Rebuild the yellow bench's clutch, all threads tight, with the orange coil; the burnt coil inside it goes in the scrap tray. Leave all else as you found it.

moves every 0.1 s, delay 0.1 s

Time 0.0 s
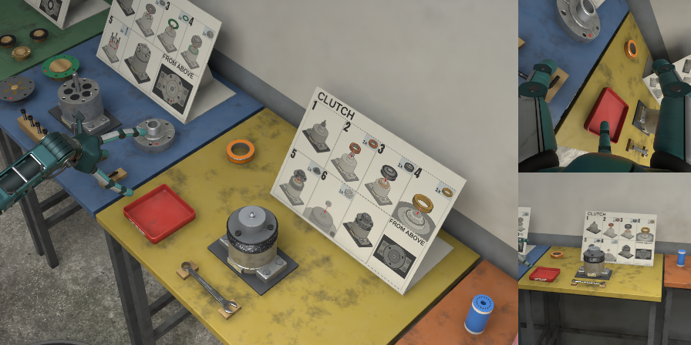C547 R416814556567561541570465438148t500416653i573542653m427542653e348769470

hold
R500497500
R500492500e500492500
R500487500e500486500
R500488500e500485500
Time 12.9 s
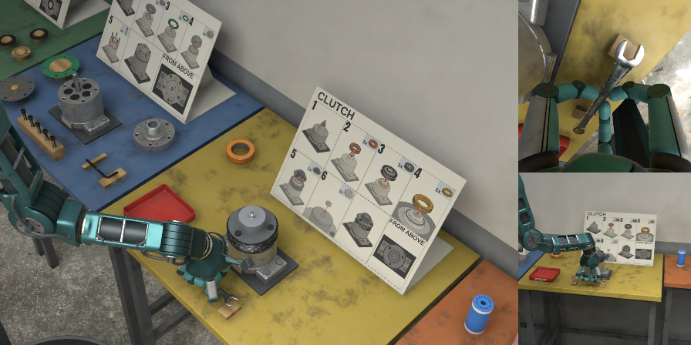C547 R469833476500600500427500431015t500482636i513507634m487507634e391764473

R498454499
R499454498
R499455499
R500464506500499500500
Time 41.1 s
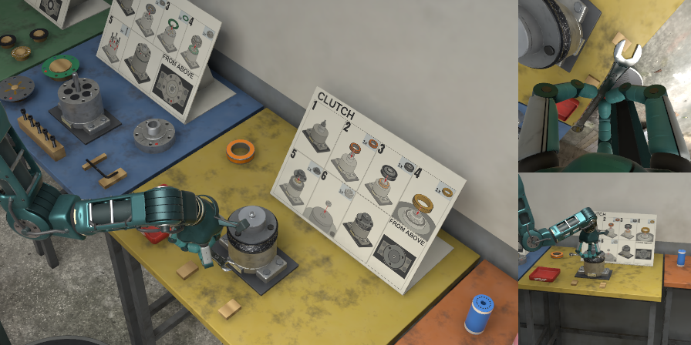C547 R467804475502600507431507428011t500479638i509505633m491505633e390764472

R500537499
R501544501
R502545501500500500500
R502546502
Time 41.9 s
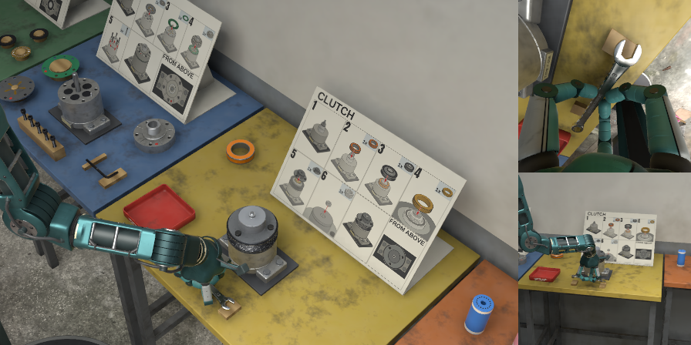C547 R467835475502600507425506434011t500479638i509505633m491505633e389764472

hold
hold
R501501501498500500500
R502504502496499501500
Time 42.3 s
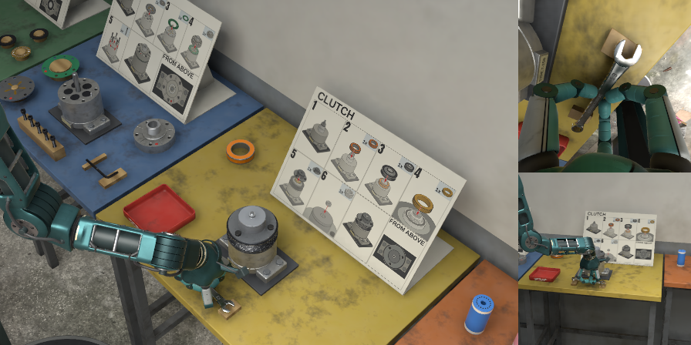C547 R467837475502600506425506434011t500479638i509505633m491505633e390764472

R502505502495499501500
R502505501496499501500
hold
hold
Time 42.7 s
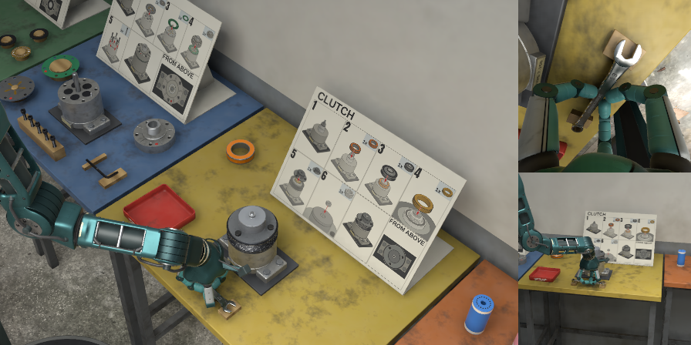C547 R468839475501600500426501433011t500479638i509505633m491505633e391764472

hold
hold
R500500500
Rt500506496i500500499m499500500
R500500500500499500500t500502497i505503501m495503501
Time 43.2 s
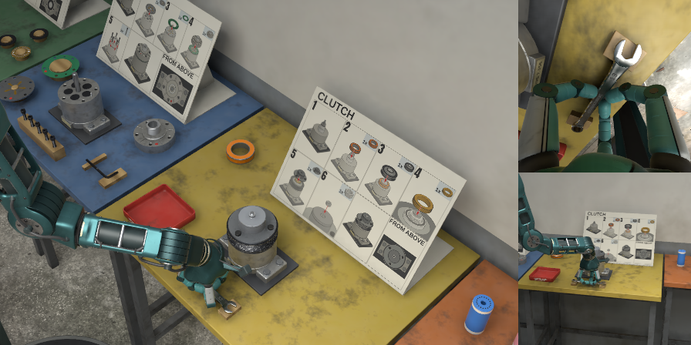C547 R468839475501600500426501432011t500479638i509505633m491505633e391764472

R500500500t500497499i510506503m489506503
R500500500500499500500t500496499i511507503m489507503
Rt500495500i510506503m490506503
Rt500498500i505503501m495503501
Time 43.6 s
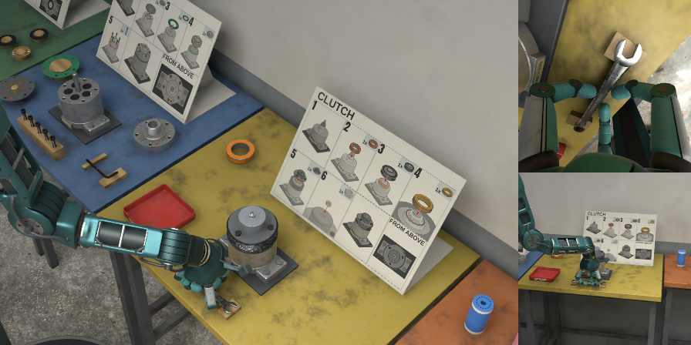C547 R468839475501600500427501431028t500477636i519511636m481511636e392764472

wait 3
Rm501500500
hold
R500488500500501500500
R499468500500504500500
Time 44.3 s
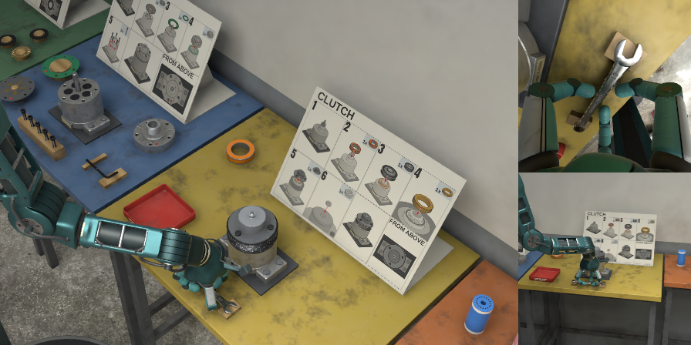C547 R468839475501600500427501431033t500475636i522513636m478513636e392764472

R499452499500506500500
R498446499500506500500
R498444499500506501500
R498444499500506501500
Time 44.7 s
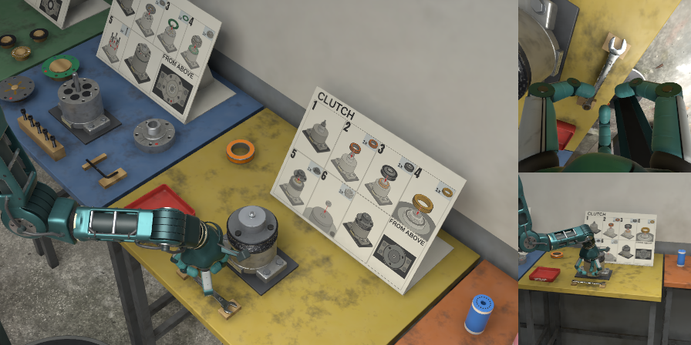C547 R468822475502600500423501437033t500475636i522513636m479512636e388765473

R502450501500506501500
R508459507500506501500
R516472516500506501500
R524487525500506501500
